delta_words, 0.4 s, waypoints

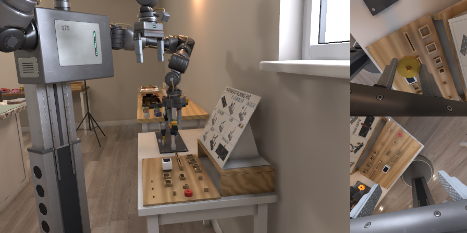R -86 4 1047, 0 100 0, -54 0 -84, 110. L -16 312 1404, -1 100 0, 84 1 -54, 42. Base. Camera 512, -1 20 98, 100 4 0

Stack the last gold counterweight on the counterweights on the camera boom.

R right 0 L right 31 up 59 away 146 tipaway 0 close 10 B500500500
